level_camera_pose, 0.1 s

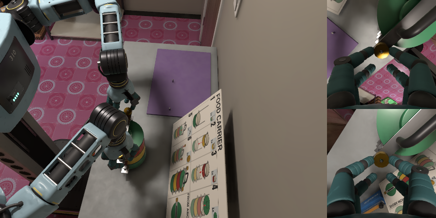R -126 718 296, 0 100 0, 77 0 64, 22, tips 18 -19 132, 19 19 132, -19 17 131, -19 -17 131. L -134 718 484, 0 100 0, -78 0 -63, 23, tips 19 20 131, 19 -20 132, -19 -19 131, -19 18 131. Base. Camera 916, 0 83 55, 100 0 0
R469680324500600500577500564022t500500500i500500500m500500500r500500500 L466680371500600500422500437023t500500500i500500500m500500500r500500500 B500500500

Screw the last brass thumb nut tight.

R468680323500600500589500546005t500514494i500478490m500481492r500519491 L467680372500600500410500456005t500480491i500531484m500528486r500471485
